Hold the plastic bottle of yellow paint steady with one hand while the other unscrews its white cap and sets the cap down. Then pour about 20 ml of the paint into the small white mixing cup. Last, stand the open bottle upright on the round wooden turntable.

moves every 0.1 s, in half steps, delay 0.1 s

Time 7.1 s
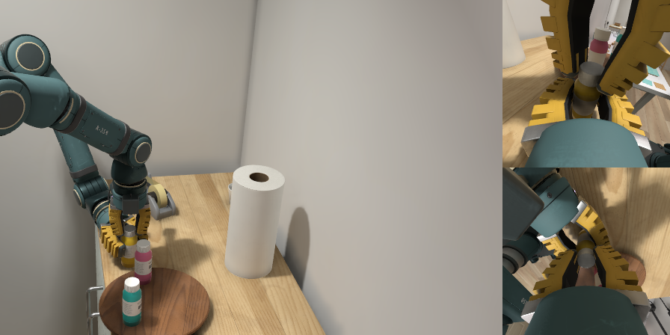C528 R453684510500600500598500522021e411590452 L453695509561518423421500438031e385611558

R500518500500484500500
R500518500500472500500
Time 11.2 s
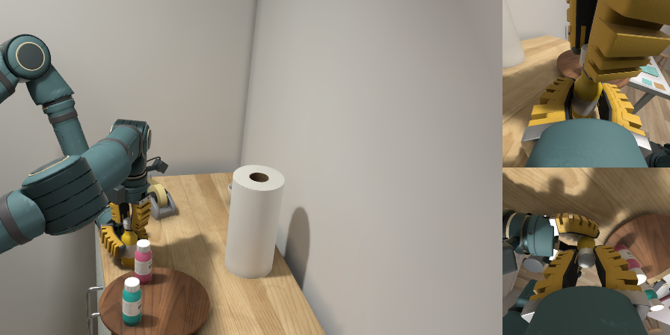C528 R453677510500600500587500451021e445614428 L453695509561517423421500438031e385611558

R590494550500510500500
R592510553501510498500
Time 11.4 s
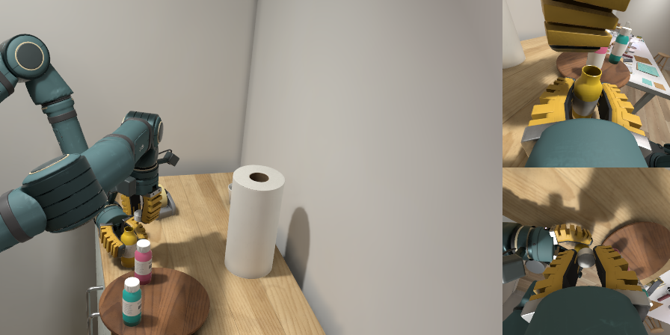C528 R458675513500600500586500449021e444616432 L453694509561518423421500438031e385611558

R583532546501512498500
R572554540501512498500
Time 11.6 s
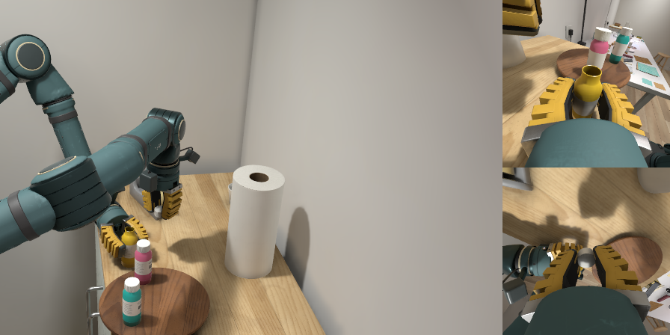C528 R471675520499600500584501445021e444621440 L453695509561518423421500438031e385611558

R551576528501510498500
R529588516501508498500e502562523
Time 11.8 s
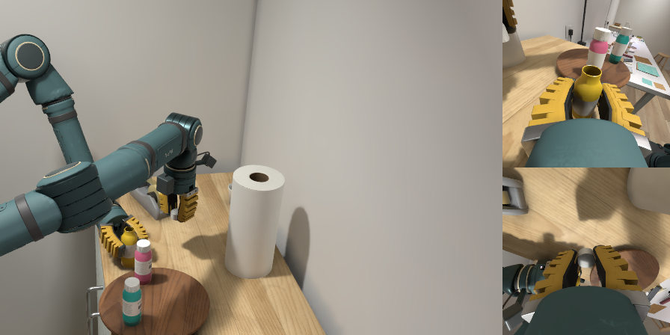C528 R479680524499600500581501441021e443628448 L453695509561518423422500438031e385611558

R511584505501506498500e510552511
R504572501
